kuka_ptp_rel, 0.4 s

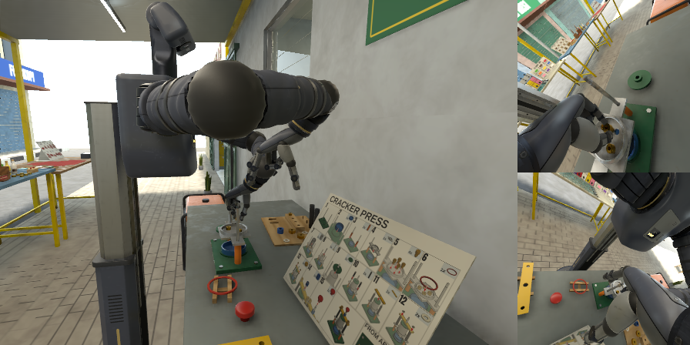R joints 86 72 -80 120 -51 97 90, 319 -267 331, 1 0 -100, -80 60 0, 96, tips 15 -12 123, 24 104 125, 6 106 125, -10 40 66, -21 39 59. L joints 72 12 -103 107 102 -100 -124, 273 50 140, -5 0 -100, 75 -66 -4, 5, tips 15 -33 124, 16 -60 125, 7 -45 63, -10 -43 56, -22 -42 51. Torso joints 850. Base. Camera 162 -871 466, 20 97 -17, 98 -20 1

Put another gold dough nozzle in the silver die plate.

R: PTP_REL {A1 -0.06, A2 0.28, A3 0.00, A4 0.00, A5 0.00, A6 0.08, A7 -0.29}
L: PTP_REL {A1 -0.56, A2 -0.67, A3 -0.48, A4 -0.77, A5 -0.66, A6 0.10, A7 -0.12}
L: GRIP(0.0)
